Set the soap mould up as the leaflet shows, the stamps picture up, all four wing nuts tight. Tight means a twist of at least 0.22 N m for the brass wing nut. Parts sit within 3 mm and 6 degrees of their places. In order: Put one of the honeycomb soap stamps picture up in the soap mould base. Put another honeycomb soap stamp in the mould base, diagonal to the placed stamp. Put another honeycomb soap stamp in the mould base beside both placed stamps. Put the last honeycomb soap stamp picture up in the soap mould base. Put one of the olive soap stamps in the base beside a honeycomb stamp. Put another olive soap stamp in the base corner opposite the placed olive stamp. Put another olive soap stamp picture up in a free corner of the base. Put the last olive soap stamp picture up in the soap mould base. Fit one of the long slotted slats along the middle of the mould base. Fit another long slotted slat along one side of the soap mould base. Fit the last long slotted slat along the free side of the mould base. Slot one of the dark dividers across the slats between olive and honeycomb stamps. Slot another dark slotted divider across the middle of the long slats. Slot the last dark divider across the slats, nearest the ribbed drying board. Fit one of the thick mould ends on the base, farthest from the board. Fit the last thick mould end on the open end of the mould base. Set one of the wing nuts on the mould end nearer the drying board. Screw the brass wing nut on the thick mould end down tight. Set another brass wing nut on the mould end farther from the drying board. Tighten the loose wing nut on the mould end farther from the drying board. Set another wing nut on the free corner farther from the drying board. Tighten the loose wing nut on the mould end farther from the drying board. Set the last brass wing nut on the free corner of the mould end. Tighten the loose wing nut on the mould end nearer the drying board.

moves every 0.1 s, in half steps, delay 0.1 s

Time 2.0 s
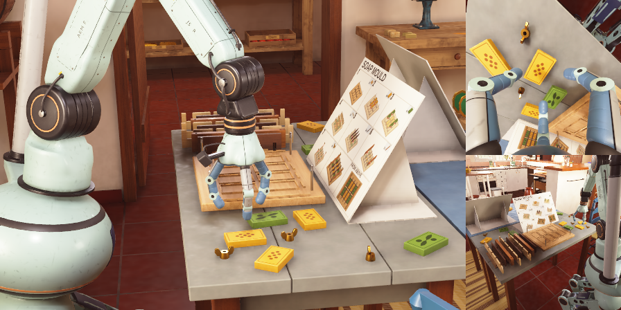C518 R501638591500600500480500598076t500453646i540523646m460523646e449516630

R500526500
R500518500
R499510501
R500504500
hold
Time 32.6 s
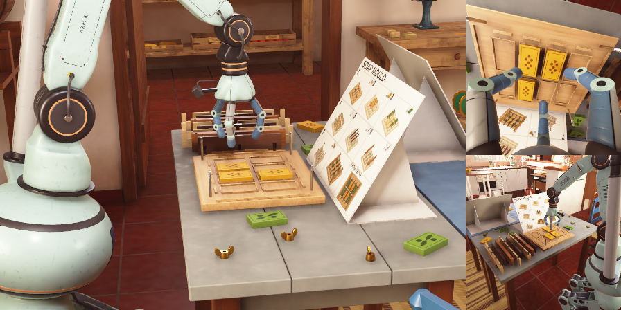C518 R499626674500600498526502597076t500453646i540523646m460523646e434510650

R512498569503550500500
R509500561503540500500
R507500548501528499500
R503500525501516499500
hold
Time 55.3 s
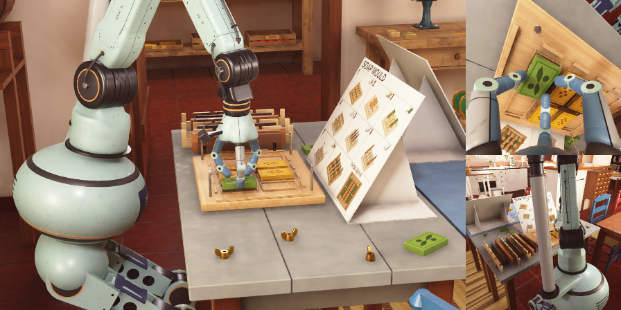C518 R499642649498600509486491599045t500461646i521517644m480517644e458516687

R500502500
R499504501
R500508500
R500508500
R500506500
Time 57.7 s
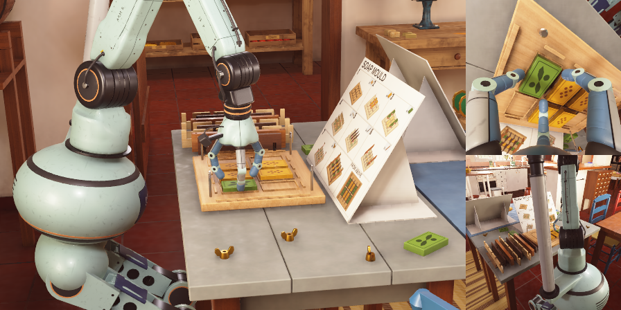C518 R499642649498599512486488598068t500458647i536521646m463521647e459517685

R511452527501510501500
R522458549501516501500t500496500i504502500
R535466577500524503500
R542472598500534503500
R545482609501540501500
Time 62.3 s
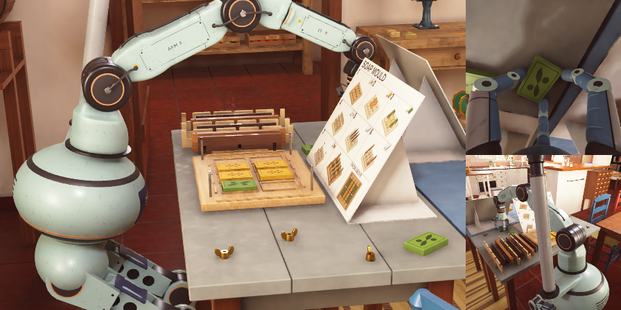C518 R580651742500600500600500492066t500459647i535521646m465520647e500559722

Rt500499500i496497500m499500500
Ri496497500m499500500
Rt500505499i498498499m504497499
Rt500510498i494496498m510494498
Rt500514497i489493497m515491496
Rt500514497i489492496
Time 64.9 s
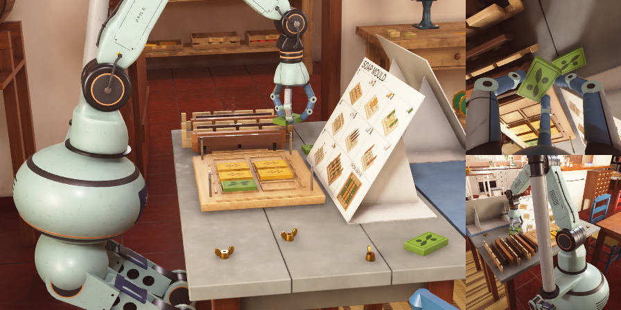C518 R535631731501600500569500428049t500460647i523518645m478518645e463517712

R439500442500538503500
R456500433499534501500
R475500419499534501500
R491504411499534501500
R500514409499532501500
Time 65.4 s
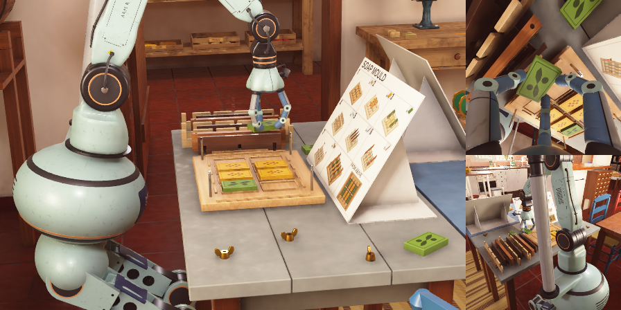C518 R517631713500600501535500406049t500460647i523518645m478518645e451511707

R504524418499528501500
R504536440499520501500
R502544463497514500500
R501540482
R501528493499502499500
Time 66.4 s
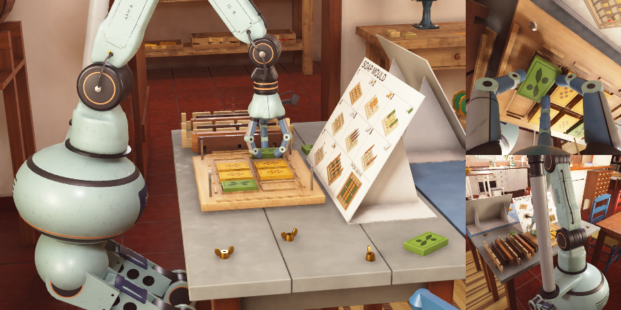C518 R517643694500600500512500401049t500460647i523518645m478518645e459515703

hold
R501500499503498500500
hold
R503504500504498498500
R501508501
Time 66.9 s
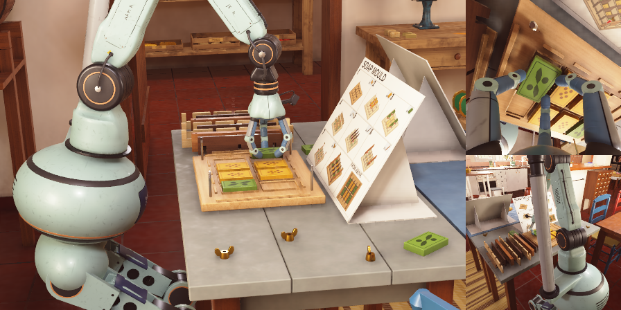C518 R517643694500600501513501401049t500460647i523518645m478518645e459515702

R500510500
R500510500
R500510500
R500508500
R500506500
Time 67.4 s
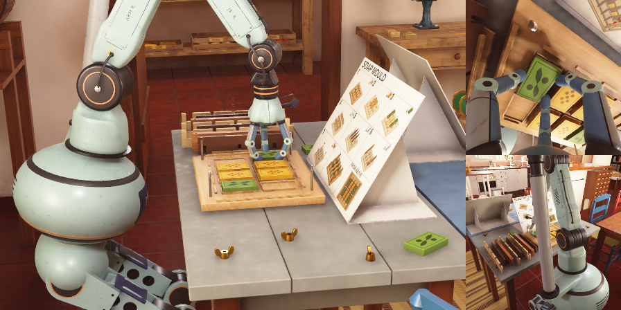C518 R517645694501600502513502401049t500460647i523518645m478518645e461516702

hold
hold
Rt500507499i497496499m502496499
Rt500499500i499500500m500500501
R500500500500500500500t500498500i502501500m498501500
Rt500496500i504502500m496502500
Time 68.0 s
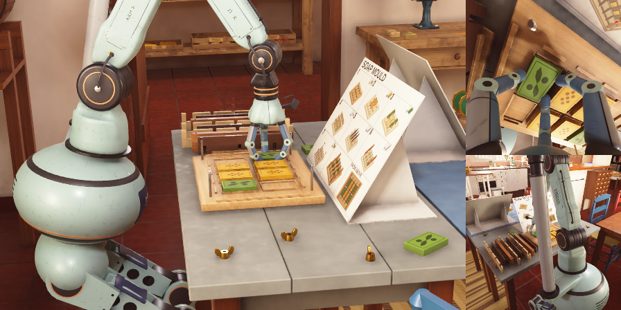C518 R517646694501600502513502401050t500458647i522518645m478518645e461516702

Rt500495500i511504501m489505501
Ri512503501m485504501
Rt500500499i510502501m484504502
R500502500t500504500i508501501m485503502
Rt500504500i506501501m488503502
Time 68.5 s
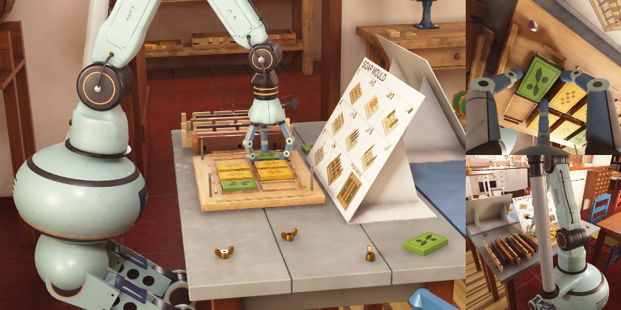C518 R517645694501600502513502401068t500454647i534521646m465521646e461516702

Ri505501501
hold
Rm491504501
hold
R497498500i500502500
R496490502
R499474501i499501500
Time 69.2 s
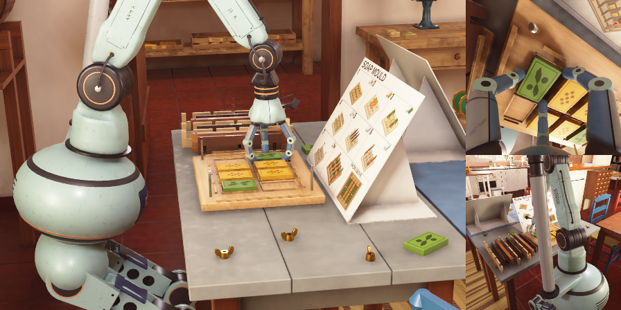C518 R517645694500600502513502401072t500457647i539521647m460521647e461516702

R501456501500498500500i498499500m503500500
R504446501500492500500t500496500i502501500m503500500
R507444498500480500500m504500500
R516448498500472500500
R521456498497472500500
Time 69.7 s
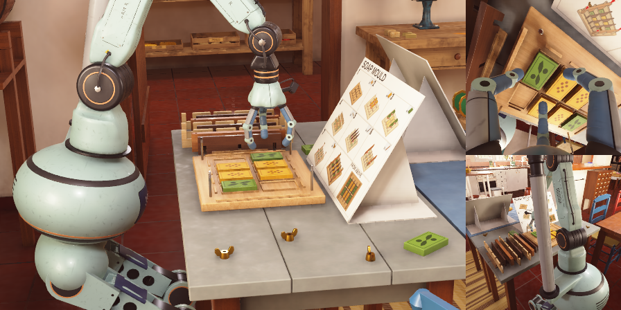C518 R518634694501600502521502402076t500455647i539523647m458524647e453512703

R527466498497472500500t500499500
R535476498500470500500
R548486496500466500500
R559494496497462500500
R559500496497466500500
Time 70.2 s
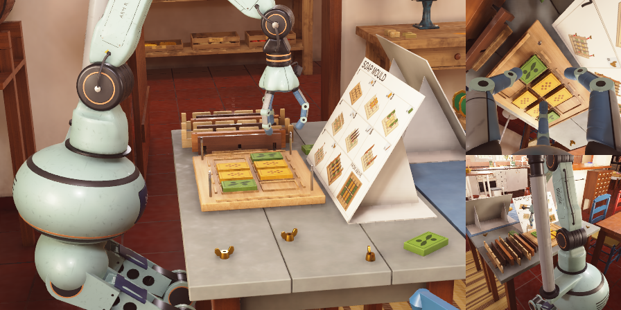C518 R526625693500600501547501412078t500453647i540523647m459524647e455513703

R551500496500474500500
R535500495500484500500
R516500498
hold
hold
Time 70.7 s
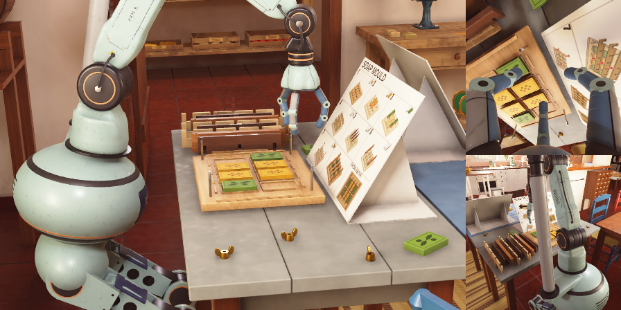C518 R537625692499600500565501424078t500453647i540523647m459524647e464517702

hold
hold
B500497500
B500493500
B500488500
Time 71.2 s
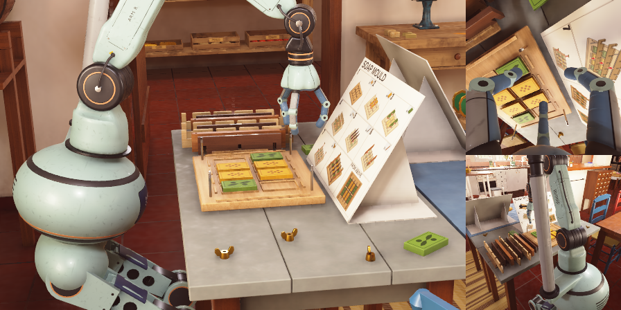C518 R537625692500600500564500423078t500453647i540523647m459524647e464517702

B500484500
B500481500
B500478499
B500475499
B500472500
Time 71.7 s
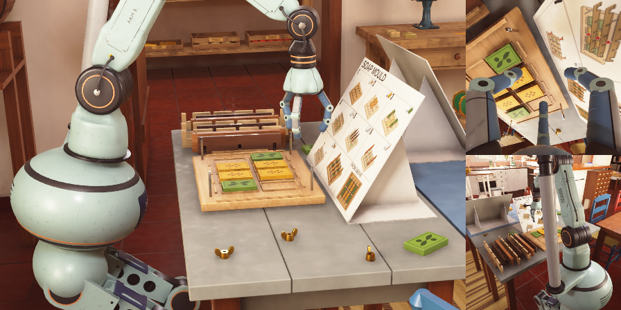C518 R538625682500600500564500423078t500453647i540523647m459524647e465517693

B500469500
B500467500
B500465500
B500463500
B500463500
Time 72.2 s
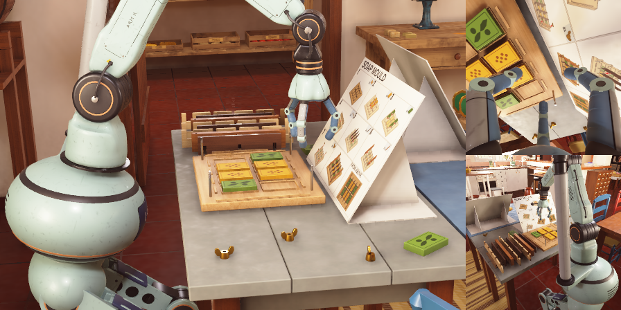C518 R541625664500600500564500423078t500453647i540523647m459524647e467517676

B500462500
B500462499
B499462499
B499462500
B500463500
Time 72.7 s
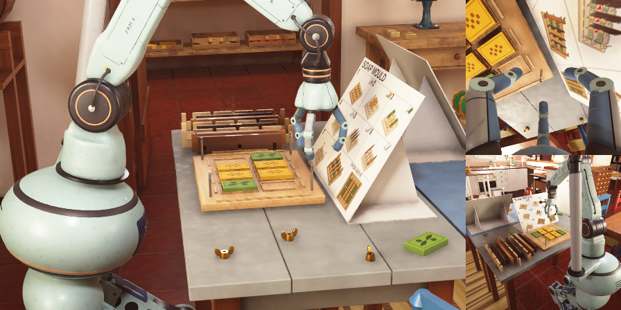C518 R543625643500600500564500423078t500453647i540523647m459524647e469517655

B500465500
B500466500
B500468500
B500471500
B500474500
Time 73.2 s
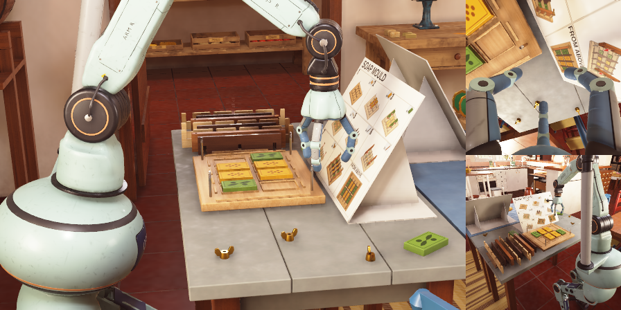C518 R545625625500600500564500423078t500453647i540523647m459524647e471517636

B500477500
B500480499
B500483499
B500487500
B500491500
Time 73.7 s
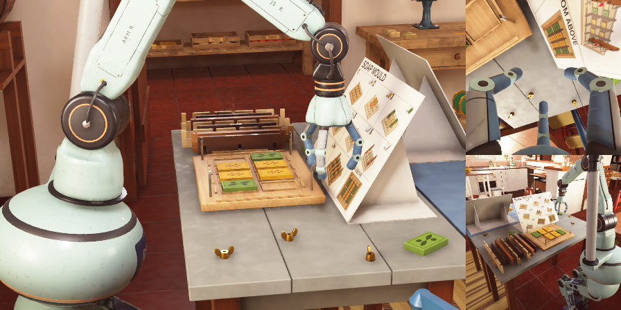C518 R546625613500600500564500423078t500453647i540523647m459524647e472517624

B500495500
hold
hold
R509500479
R520500453
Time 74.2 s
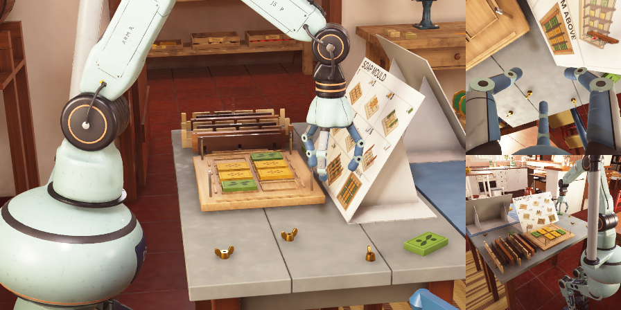C518 R547625611500600500564500423078t500453647i540523647m459524647e473517621

R531500430
R537500417
R546500417
R552502422
R559502435499498499500
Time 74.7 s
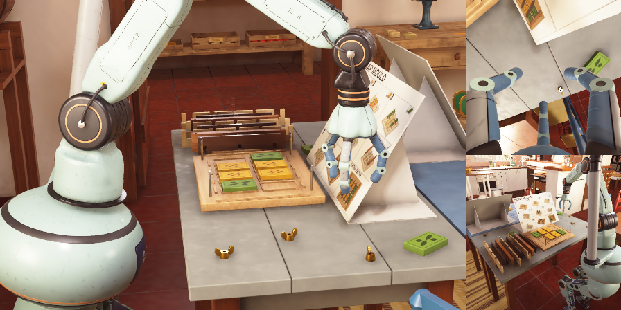C518 R556625591499600501564501423078t500453647i540523647m459524647e481523615

R568500449
R578500461
R584502472
R579510481
R570518487
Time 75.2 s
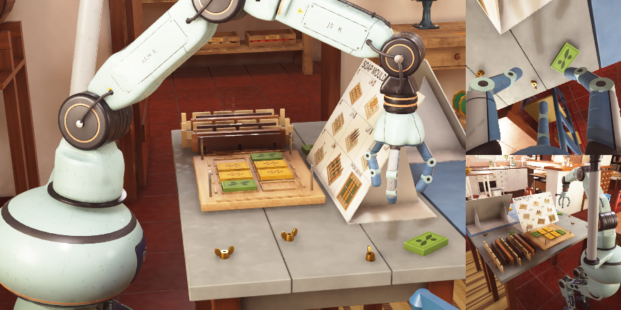C518 R576625579499600500565501424078t500453647i540523647m459524647e496537607

R559532490
R546546492
R532556495
R520558497
R510548498
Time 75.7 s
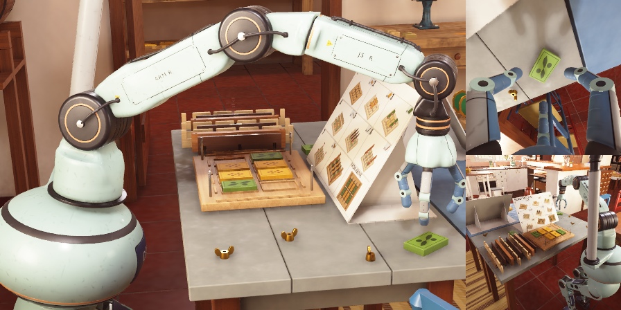C518 R589637577499600500565501424078t500453647i540523647m459524647e507555603

R503534500
R500516500
R500504500
hold
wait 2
R504506498
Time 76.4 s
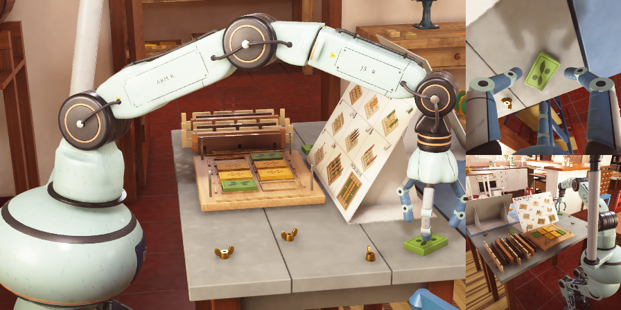C518 R590643577500600500565500424078t500453647i540523647m459524647e509559602

R508514497
R508522497
R501524499
R500524500
R500522500
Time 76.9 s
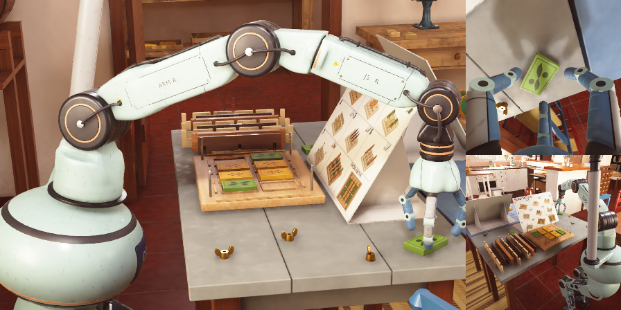C518 R591647576500600500565500424078t500453647i540523647m459524647e511562602

R500518500
R500514500t500501500i499500500
R500510500t500504499i495497499m505497499
R500506500t500505500i496498500m504497500
R500504500t500505500i496497500m504497500
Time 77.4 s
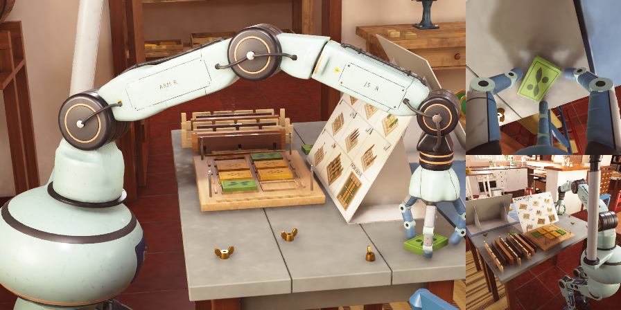C518 R591651576500600500565500424073t500455646i538522647m461523647e511564601

Rt500505500i496498500m504497500
R500500500t500505500i496497500m505497500
Rt500501500i495497500m505497500
Ri500499500m505497500
Ri501500500m505497500
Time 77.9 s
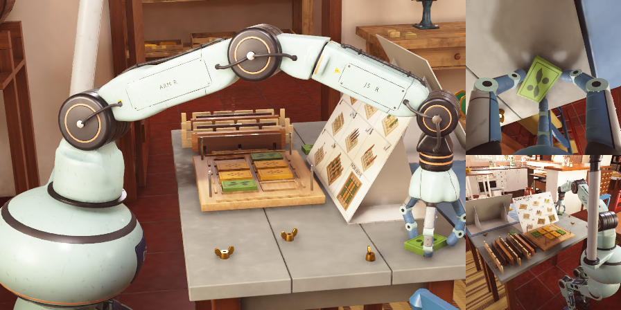C518 R591652576500600500565500424063t500459647i533520647m466520647e511564601

Rm505497500
Rt500501500m505496500
Rm505496499
Rt500504499i496498499
Rt500509498i490494498m508494497
Rt500513497i485491496m512492495
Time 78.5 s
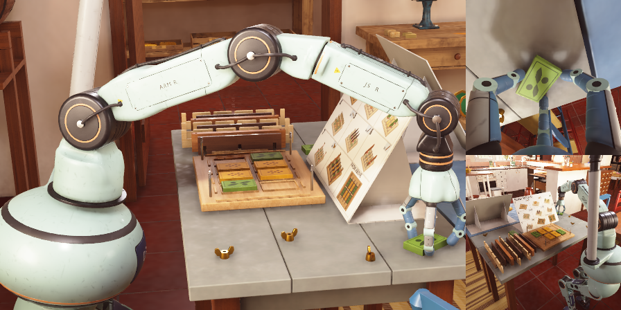C518 R591652576500600500565500424060t500458647i533520647m471518647e511564601

Rt500513497i488492496m513491495
Rt500515496i492492497m511489495
Rt500515497i498493499m505489498
Rt500514497i500492499m501489498
Ri500491499m501488498
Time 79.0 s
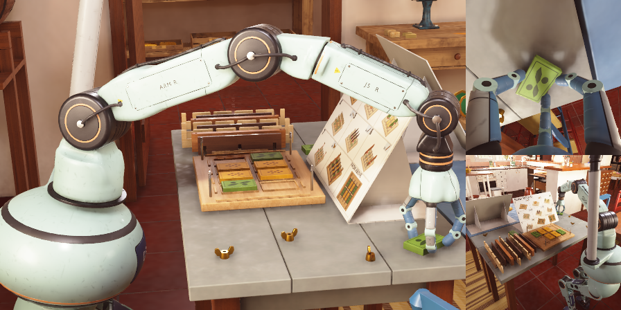C518 R591652576500600500565500424048t500459647i524517645m480517645e511564601

hold
R500496500i500491499m500488498
R500478500500498500500
R497454500500492500500
R492428503500478500500i502491499m499488498
R485414505500466500500
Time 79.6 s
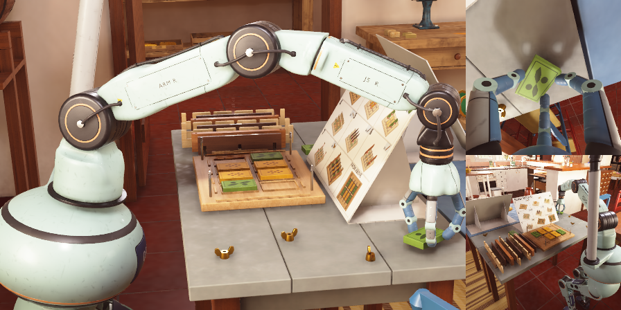C518 R591648576500600500566500425048t500459647i524516645m479515645e510561602

R469414509500458500500
R454428514500456500500
R437452520500452500500
R421474527500448500500
R408486545499436501500
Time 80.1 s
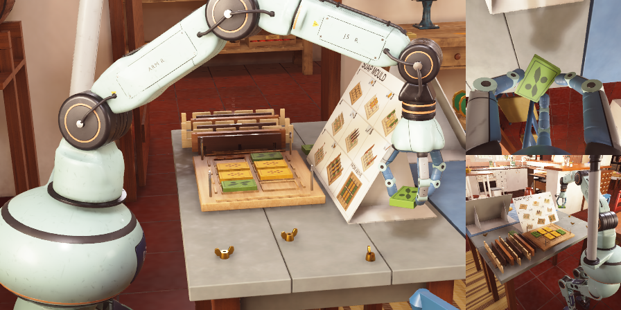C518 R581628580501600500590499456049t500458647i524516645m479515645e500543606

R401494563500426503500
R404498580500420503500
R410500594500414503500
R419500603499410501500
R424500607501410501500
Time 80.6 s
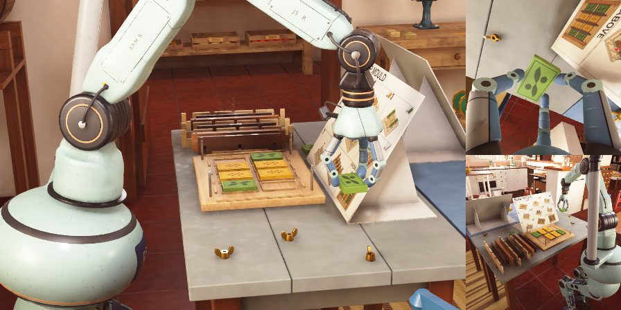C518 R556626598501600500597500525049t500458647i524515645m479515645e480522617

R428500611501410501500
R431500611500414503500
R431500614500418503500
R432500612501420501500
R436506602501430501500
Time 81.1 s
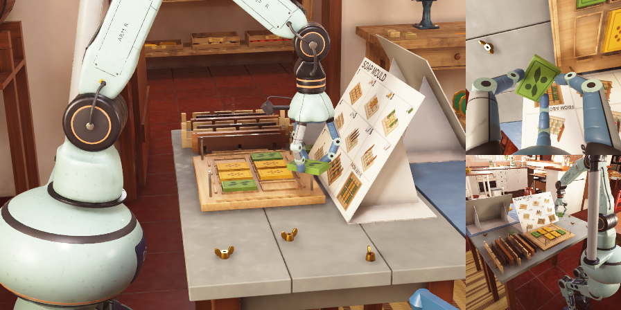C518 R536626628500600499548500588049t500458647i524515645m479515645e465513626

R443514592501440501500
R455532573501452501500
R467548555501462501500
R480556536501472501500
R491554519501482501500
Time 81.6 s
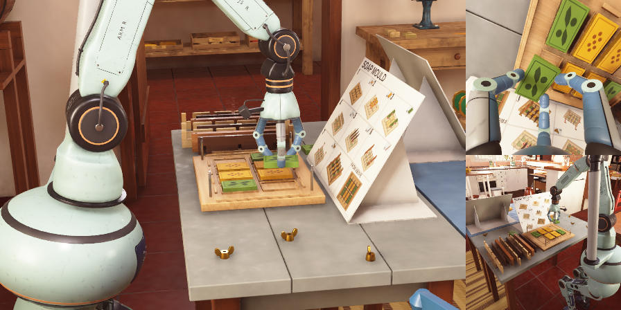C518 R523633650500600499497501600049t500458647i524515645m479515645e461512630

R496542507501490501500
R499528501
R500512500501500499500
R500504500
hold
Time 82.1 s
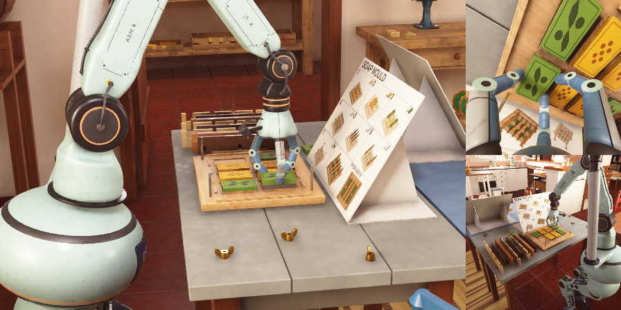C518 R521642653500600500488500599049t500458647i524515645m479515645e467515632

hold
hold
R501500501497500500500
R503502506494498500500
R504504507496496499500
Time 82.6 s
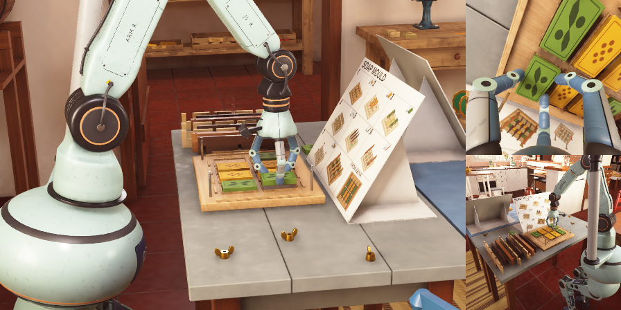C518 R521643653500600499488501599049t500458647i524515645m479515645e467515632

R503506503
R500508500
R500508500
R500506500
R500504500
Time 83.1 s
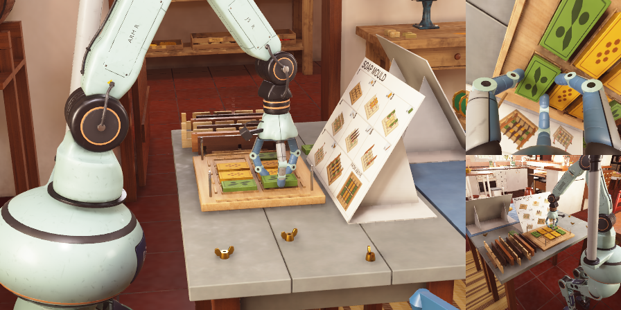C518 R522644654501600498486502599049t500458647i524515645m479515645e469516633

R500506500
R500508500
R500506500
hold
R500500500
hold
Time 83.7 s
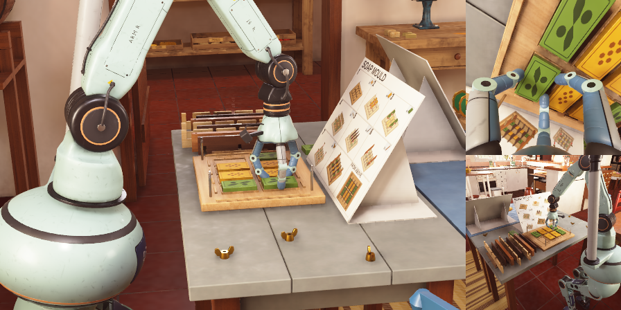C518 R522646654501600498486502599049t500457647i524515645m479515645e470516634

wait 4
R500500497t500509498i501497500m500496499
Rt500501500i500499500m500499500
Rt500498500i502501500m498501500
R500500500499500501500t500496500i504502500m496501500
Rt500496500i505502500m495502500
hold
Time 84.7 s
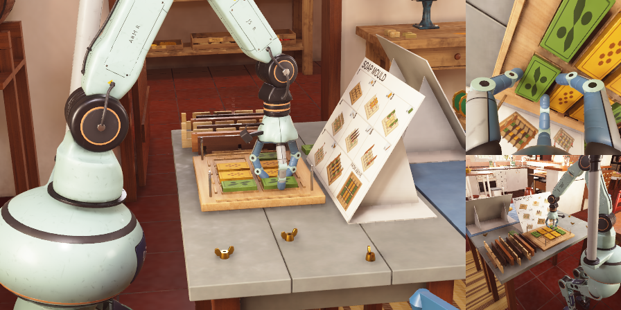C518 R522646653500600497486503599054t500454647i526517645m477516645e470516634

Rt500501500m496501500
Rt500504500
hold
Rt500503500
Rm500500501
hold
Rt500502500
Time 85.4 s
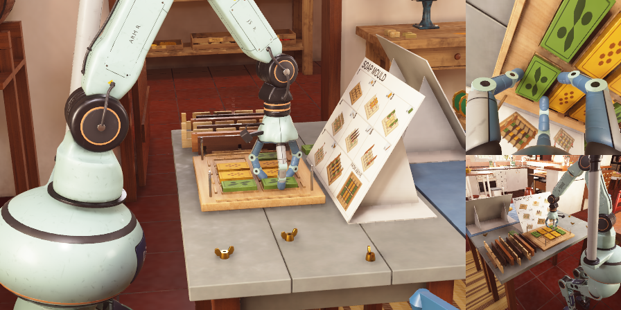C518 R522646653500600497486503599057t500456647i529518645m473517645e470516634

R500496500m501500500
R500488497
R501474499
R500458500500502500500i503501500m498501500
R503446508500512500500t500495500i510505501m488506501
R506440522500528500500m487506501
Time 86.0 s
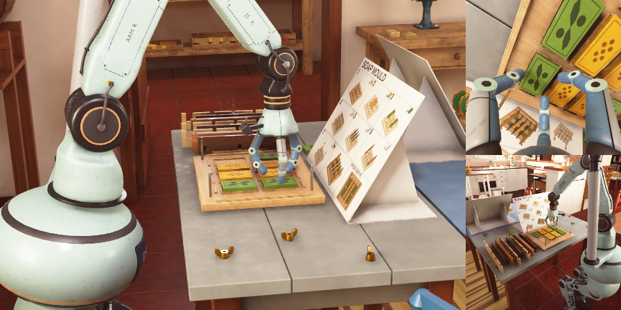C518 R522640653500600497487503599056t500458647i529518645m474518645e466514632

R511446541501544501500i508504502m489505501
R519454562501560501500i505502501m494502500
R525464579499574501500
R528474593499588501500m498500500
R531482601500600500500
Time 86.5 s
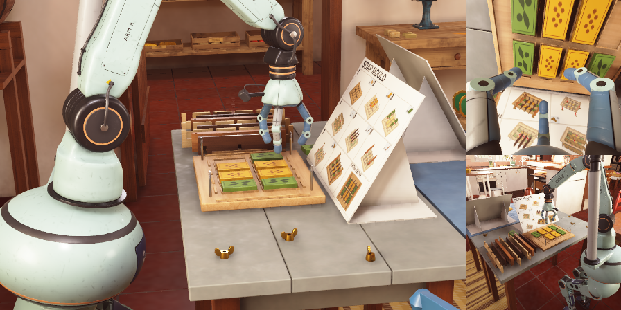C518 R526627666499600497532503595077t500453647i540523647m460523646e464514634

R531490598500604500500
R529496597501606499500
R529500597501606499500
R529500597501606499500
R529500597501608499500
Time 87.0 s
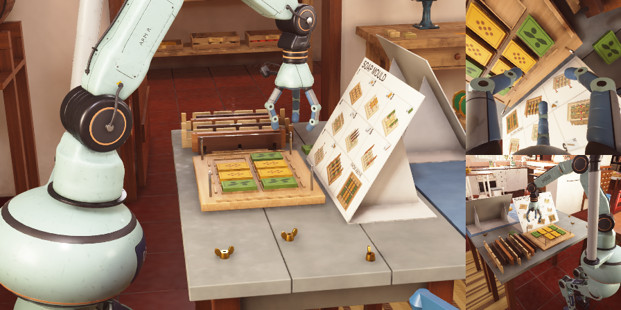C518 R534624692497600498596503527078t500453647i541523647m460523646e474522647

R529502594501606499500
R532502591501600499500
R532502585500592497500
R532500574500578497500
R531502557501564499500
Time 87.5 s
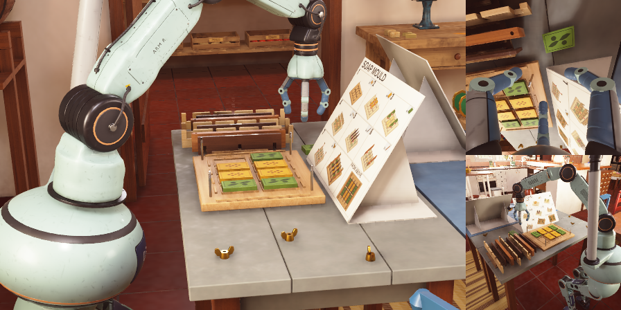C518 R543624717498600499579501438078t500453647i541523647m460523646e483535662

R532506539501550499500
R530522523501544499500
R524548512500548497500
R516564504500548497500
R508566500501540499500
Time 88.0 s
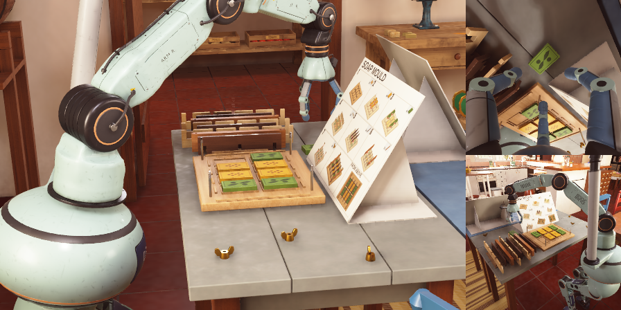C518 R551629727499600500538500408078t500453647i541523647m460523646e489546670

R504556498501528499500
R503542500500514500500
R500524500
R500510500
hold
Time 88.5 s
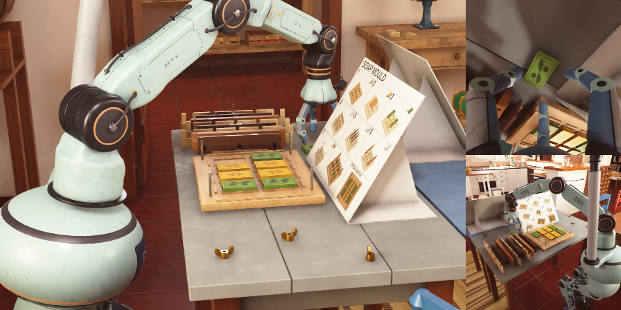C518 R552642727499600500517500401078t500453647i541523647m460523646e492551671

hold
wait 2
R503508500
R506516500
R504522498
R501522499
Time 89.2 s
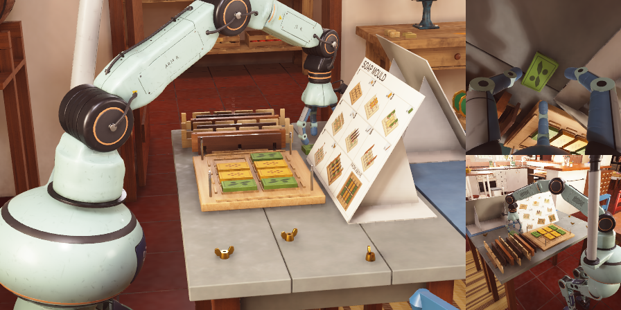C518 R553645727500600500517500402078t500453647i541523647m460523646e492552672

R500524500
R500522503
R500520500
R500516500t500501499m501500500
R500510500t500504499i495497500m505497500
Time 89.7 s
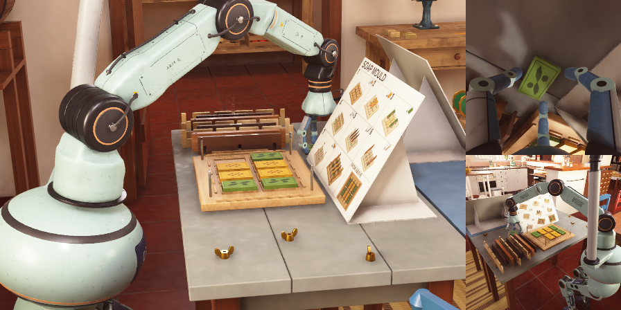C518 R553650727499600500517500402078t500453647i541523647m460523646e493555672

R500506500t500505499i496498500m504498500
R500502500t500505500i496497500m504498500
Rt500505500i496497500m504498500
Rt500504500i496497500m504498500
Rt500504500i496498500m504497500
